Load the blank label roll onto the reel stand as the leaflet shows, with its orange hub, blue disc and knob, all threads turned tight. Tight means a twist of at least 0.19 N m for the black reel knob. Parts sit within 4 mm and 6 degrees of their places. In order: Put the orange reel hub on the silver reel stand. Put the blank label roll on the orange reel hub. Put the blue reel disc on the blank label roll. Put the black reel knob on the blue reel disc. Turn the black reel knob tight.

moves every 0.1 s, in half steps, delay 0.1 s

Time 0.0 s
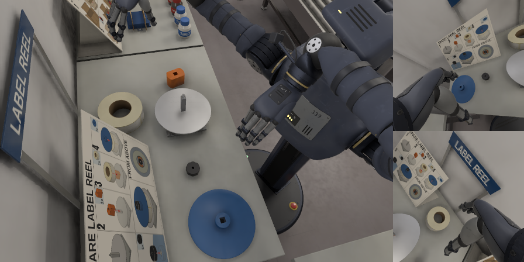C558 R460618410500600500422500438096t515488623i521606624m504606625r487607622l472604602e505627474 L545633343500600500578500563096t515512623i521394624m504394625r487393622l472396602e595579284

hold
B497500494
B489500479
B479501461
R507498511 B472501448
R510496513 B470501446
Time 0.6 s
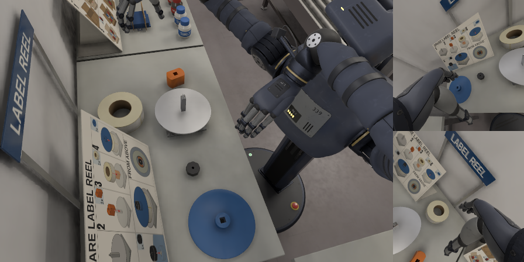C558 R467618424500600501417501444096t515488623i521606624m504606625r487607622l472604602e514626482 L546633351500600501583499556096t515512623i521394624m504394625r487393622l472396602e593579288

B474501453
B483501468
R493502489
R489502488
R492502491
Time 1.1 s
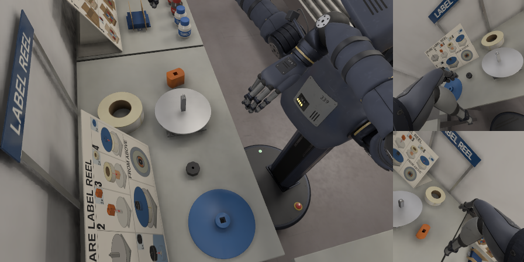C558 R482618447500600500411500454096t515488623i521606624m504606625r487607622l472604602e538627501 L551633365500600500589500546096t515512623i521394624m504394625r487393622l472396602e589579297

hold
hold
hold
hold
hold
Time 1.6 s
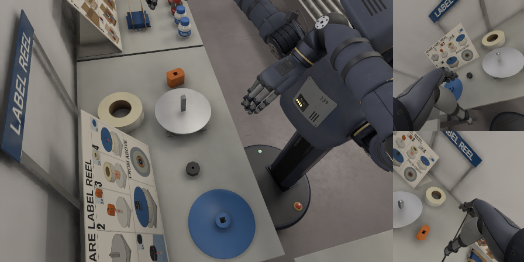C558 R482618446500600500411500454096t515488623i521606624m504606625r487607622l472604602e537626501 L551633365500600500589500546096t515512623i521394624m504394625r487393622l472396602e589579297

R502520494t500505501i500495501m500495500r500495500l500497502 L499500476
R508542491500498500500 L500500453
R513566485t500504501m500495500r500496500l500497502 L498500425
R514584480500496500500i500499500 L498500404
R515596479500496500500r500499500 L495500391
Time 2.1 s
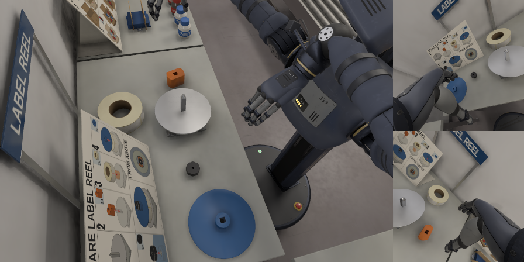C558 R483628444500600500412500453093t515493624i521601625m504601625r488602622l472601604e539632502 L551633353500600500589500546096t515512623i521394624m504394625r487393622l472396602e593582289

R517600477500496500500 L496500390
R517602480500496500500 L498500388
R515604482 L498500388e572552430
R512604486500498500500 L498500388e574552440
R508602491500498500500 L496500390e572552449
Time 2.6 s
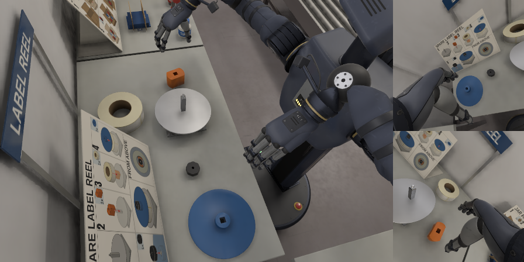C558 R487656439500600500413500450092t515493624i521600625m504600625r488601622l472601604e547647507 L550633323500600501589500546096t515512623i521394624m504394625r487393622l472396602e609596266

R504596495 L496500390
R501586498 L496500390
R502564501 L498500397
R502542501e517520501 L498500409
R500520500e507512501 L498500431
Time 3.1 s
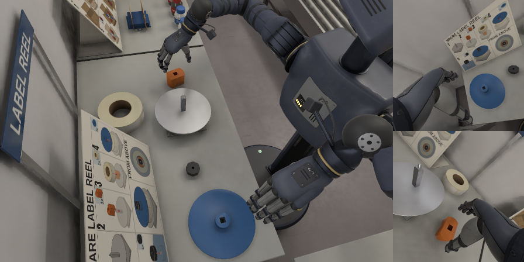C558 R488678438500600501414501449092t515493624i521600625m504600625r488601622l472601604e556655509 L549633295500600501589500546096t515512623i521394624m504394625r487393622l472396602e627610255

L497500453
L498500477
hold
hold
hold
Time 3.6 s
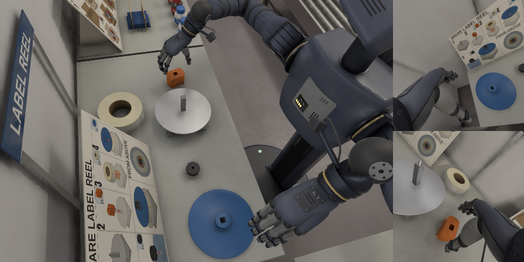C558 R488679438500600500414500449092t515493624i521600625m504600625r488601622l472601604e557656509 L549633286500600500589500546096t515512623i521394624m504394625r487393622l472396602e632614253

hold
R500518500
R498536499
R498542499
R499538502497500500500
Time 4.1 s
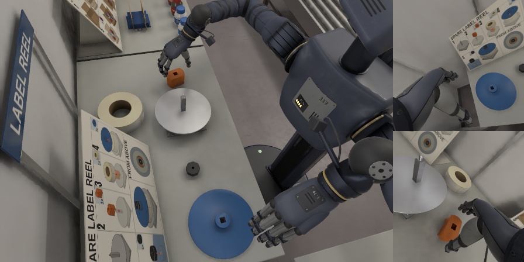C558 R487684438500600501414500449092t515493624i521600625m504600625r488601622l472601604e558656509 L549633286500600500589500546096t515512623i521394624m504394625r487393622l472396602e632614253

R500534500e513512500
R500532500t500504500i500495500m500496500r500496500l500497501e508510499
R500530500t500505500m500495500r500495500l500496502e507502501
R502526501l500498501e506494502
R500514500t500507501i500497501m500498500r500498500l500498501
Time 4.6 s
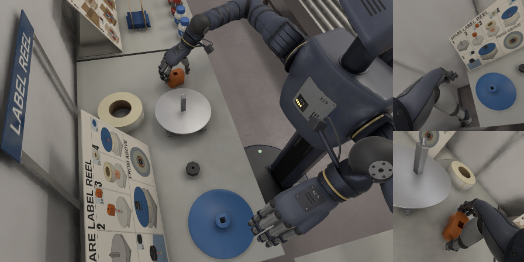C558 R487693438500600499414500449083t515497625i521595625m504596625r488597622l472598606e561658510 L549633286500600500589500546096t515512623i521394624m504394625r487393622l472396602e632614253

R500504500t500501500i500499500l501500500
Rl500499500
Ri500501499
Rt500502500i500497500m500496500r500496500l500499501
Rt500510500i500495500m500489500r500489500l500492503
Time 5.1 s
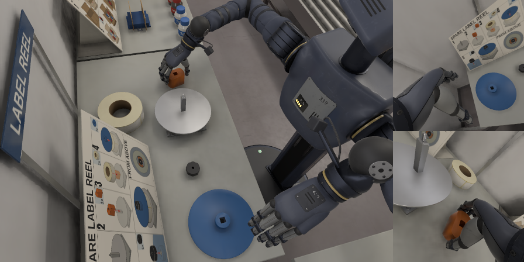C558 R487694438500600499414500449080t515499625i521594625m504595625r488596622l472596606e561657510 L549633286500600500589500546096t515512623i521394624m504394625r487393622l472396602e632614253

Ri500494500m500494500r500495500l501491503
Rt500503500i500495500m500501500r500495500
Rt500499500i500499500m500499500r500496500l500497500
Rt500513500i500493501m500494500l500498500
Rt501530497i500485500m500490499
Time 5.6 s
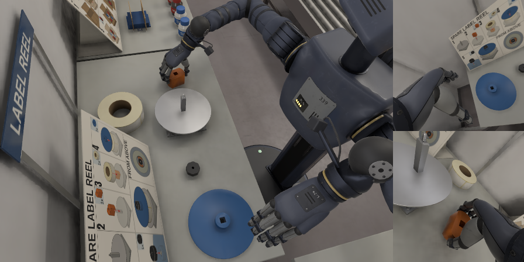C558 R487694438500600499414500449070t515504625i521588625m504590625r488586622l473586609e561657510 L549633286500600500589500546096t515512623i521394624m504394625r487393622l472396602e632614253

Rt502541493i499480499m500488499r500495500
Rr500494500
R500496500i499479498m501487498l500498500
R500478500t501536493i499480498
R500452497t500535494i500481498m501488498l500499500
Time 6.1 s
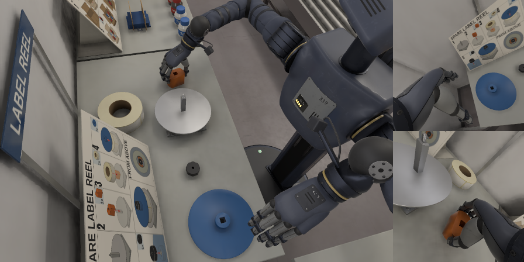C558 R487693438500600499414500449066t516507625i521587626m504589625r487585622l473584609e561657510 L549633286500600500589500546096t515512623i521394624m504394625r487393622l472396602e632614253

R502424488t500533495i499482499
R505406478500496500500t500530496i499484499m501489499r501495499e461476493
R508410465502476501500t500529496i499485499m501490499e455474491
R510422454501452498500t499527496i499486499m501491499r501496500e451466490
R512434442501438498500t499527497
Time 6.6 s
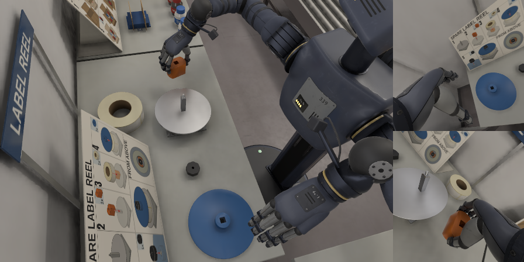C558 R489673432500600500420499439066t516506625i521587626m504589625r487584621l473584609e554652509 L549633286500600500589500546096t515512623i521394624m504394625r487393622l472396602e632614253

R513442435500432500500t499526497i499487499
R517450428499430502500
R519456422497430500500
R519464419500430500500
R517472418500432500500t499525497m500492499e441420452
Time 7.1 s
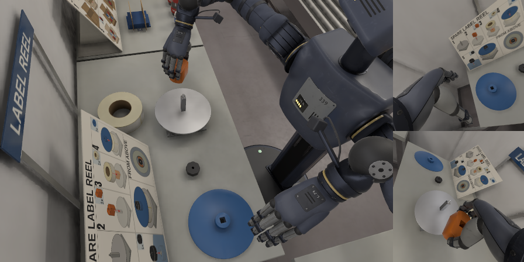C558 R493659414500600500472500404066t516506625i521587625m504589625r488585622l473584609e539637503 L549633286500600500589500546096t515512623i521394624m504394625r487393622l472396602e632614253

R517482420498436499500i500488499
R515488426498442499500r500497499
R514496443500456500500t500524498
R508498462499472502500
R504500483497486500500
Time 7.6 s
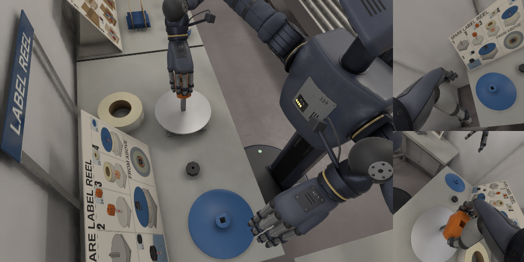C558 R497656395500600500522500403067t515506624i521587625m504589625r487585621l473584609e524620488 L549633286500600500589500546096t515512623i521394624m504394625r487393622l472396602e632614253

Rt500523498i499489500r501496500
hold
hold
hold
R502510501t500525498i499488500
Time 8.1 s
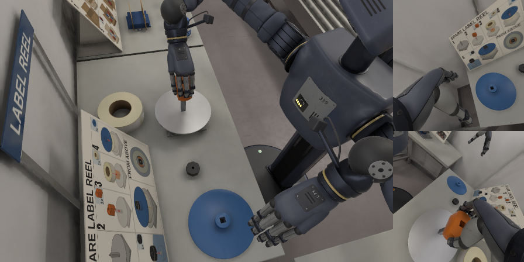C558 R497656394500600499526499404067t515506624i521587625m504589625r488585621l473584609e523619486 L549633286500600500589500546096t515512623i521394624m504394625r487393622l472396602e632614253

R502520504503502500500
R502524504
R502524501t500527497i499487499m501491499
R502524501t500528497i499486499
R500526500
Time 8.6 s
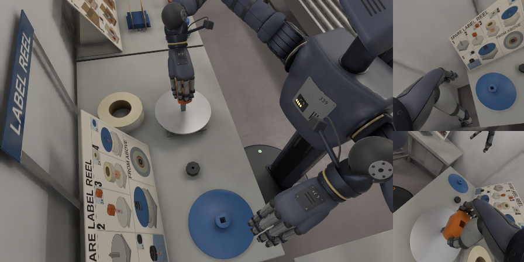C558 R498661394500600500525500403067t515506625i521587626m504589625r488585621l473584609e523621487 L549633286500600500589500546096t515512623i521394624m504394625r487393622l472396602e632614253

R500530500
R502538501t501528497e502506504
R502548501e500510503
R500554500e499512502
R500552500e499512502
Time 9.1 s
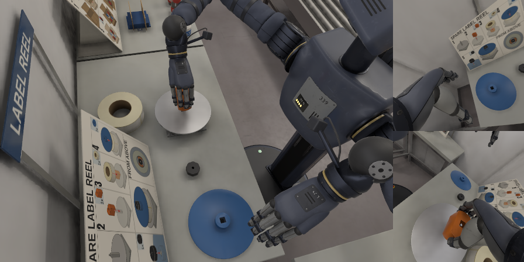C558 R498672394500600500525500403066t515506625i521586625m504589625r488585621l473584609e523623488 L549633286500600500589500546096t515512623i521394624m504394625r487393622l472396602e632614253

R501542498
R501530498
R502520501
R500510500
hold
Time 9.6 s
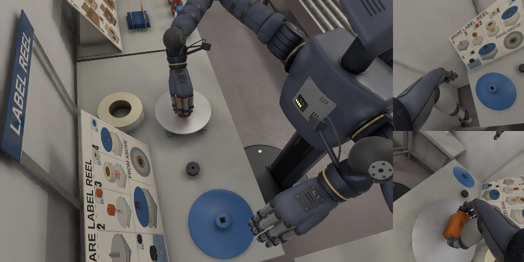C558 R498681394500600500525500403066t515506625i521586625m504589625r488585621l473584609e522626488 L549633286500600500589500546096t515512623i521394624m504394625r487393622l472396602e632614253

hold
hold
R500500500500500500500
hold
hold
hold
R500500500
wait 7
Rt501522499i499490500m500493500r500497500
R500504500t500508500i500496500m500497500r500499500
Rt500499500i500501500m500501500r500501500l500501500
Rt500498500i500502500m500502500r500502500l500502500
R500502500t500497500i500503500m500503500r500504500
Rt500497500i500504500m500504500r500505500l500504500
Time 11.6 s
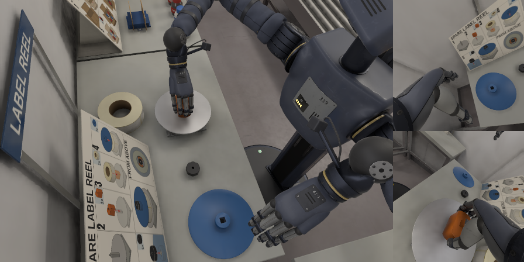C558 R498681394500600500525500403070t515504625i521588625m504590625r487586621l473585609e522626488 L549633286500600500589500546096t515512623i521394624m504394625r487393622l472396602e632614253

Rt500492500i500509500m500508500r500512500l500510497
Rm500506500
Rl500507497
Rl500505498
R500496500
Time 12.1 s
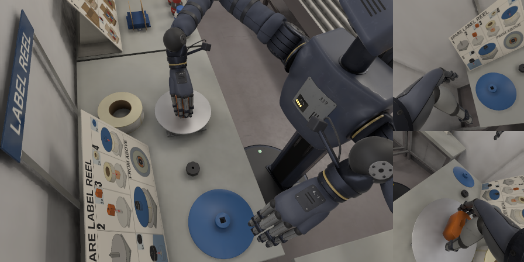C558 R498681394500600500525500403088t515495625i521598626m504598625r487598622l472596606e522626488 L549633286500600500589500546096t515512623i521394624m504394625r487393622l472396602e632614253

R502478501
R499454502t500504500i500496500m500496500r500495500
R490434499501506498500t500512500i500489500m500488500r500488500l500493503
R476428498503514500500i500489500m500488500r500488500
R443458493508534499500i500500499m500499500r500495500l500493503e490470481
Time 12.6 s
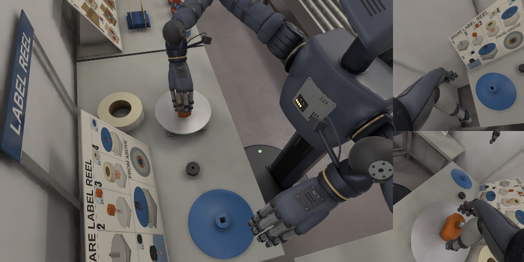C558 R497672394500600500524500403078t516500625i521593626m504593625r487593621l472598606e523624488 L549633286500600500589500546096t515512623i521394624m504394625r487393622l472396602e632614253

R410494489511554499500t500509500i500496500m500498500r500497500l500493502e482468469
R393514488513564498500t499502500m500497500r500498500e477468459
R388520490513568498500t500507500i500494501m500496500e473472454
R388520490513568500500t501519497i500489499m500493499e469478447
R388520490513566500500t500503500i500498500m500499500e465486439
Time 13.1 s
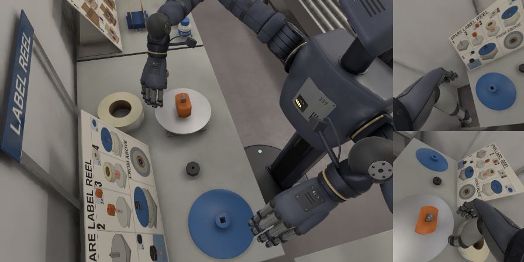C558 R475669392505599509477510403059t515511625i521584626m504586625r487585621l472587609e518617479 L549633286500600500589500546096t515512623i521394624m504394625r487393622l472396602e632614253

R388520490511566496500t500493500i500503500e464488431
R387520491509566492500i500506500e461496420
R386522493509566492500e460504411
R389522492509566492500
R396520493508562494500
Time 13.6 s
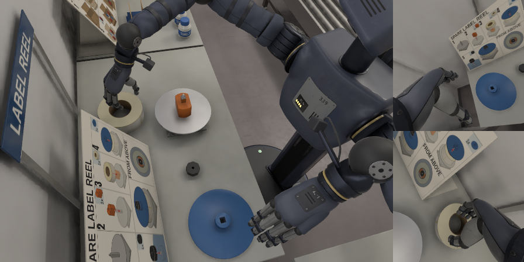C558 R445674390518598512428522434059t515510624i521584625m504584625r487585621l472587609e507615459 L549633286500600500589500546096t515512623i521394624m504394625r487393622l472396602e632614253

R407518492508554494500
R429514495507542495500
R454510495504528498500
R477506499502514501500
hold
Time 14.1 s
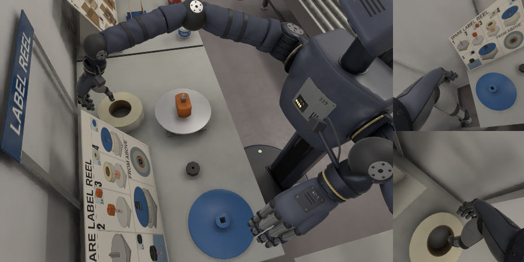C558 R424678388529596508408530473059t515510624i521584625m504585625r487585621l472587609e501621434 L549633286500600500589500546096t515512623i521394624m504394625r487393622l472396602e632614253

hold
R500500503500500500500
R500500500
hold
R500504500
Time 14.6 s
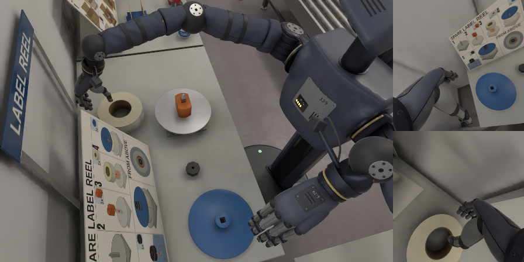C558 R424678388528596507408529474059t515510624i521584625m504585625r487585621l472587609e501622432 L549633286500600500589500546096t515512623i521394624m504394625r487393622l472396602e632614253

R500522500
R500540500
R500546500
R500544500
R501540498e498510499
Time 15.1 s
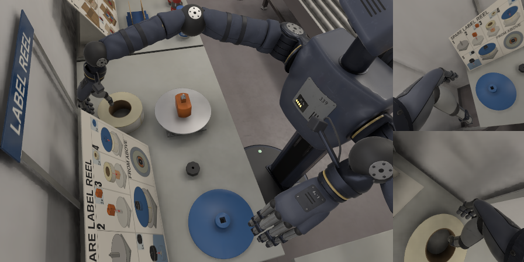C558 R424685388528596507408529474059t515510624i521584625m504585625r487585621l472587609e500625433 L549633286500600500589500546096t515512623i521394624m504394625r487393622l472396602e632614253

R503538500t500503500i500496500m500496500r500496500l500497500
R500534500t500507500i500497500m500499500
R500532500t500503500i500497500m500497500
R500520500t500506500i500497500l500499500
Rt500498500i500499500
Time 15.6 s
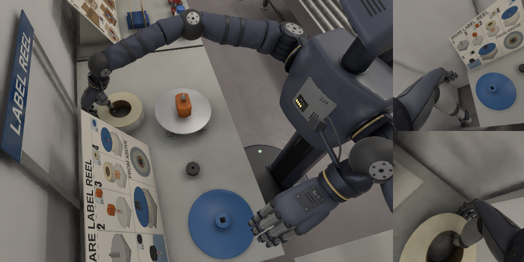C558 R424695388528596507408529474052t515514624i521581625m504582625r487582621l472584609e500628432 L549633286500600500589500546096t515512623i521394624m504394625r487393622l472396602e632614253

hold
Ri500501500
hold
hold
Rt500509500i500491500m500491500r500492500l500492500
Rt500512500i500488500m500488500r500488500l500489500
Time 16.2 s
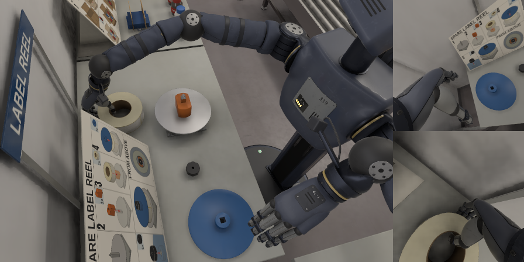C558 R424696388528596507408529474053t515513624i521580625m504581625r487581621l472583609e500629433 L549633286500600500589500546096t515512623i521394624m504394625r487393622l472396602e632614253

Rt500512500i500488500m500488500r500488500l500489500
Rt499500500i500499500m500499500r500494500
Rt501513497i500493498m500497498
Rt502528492i499486496m500494497
Rt504538486i499480494m501490496r500495499
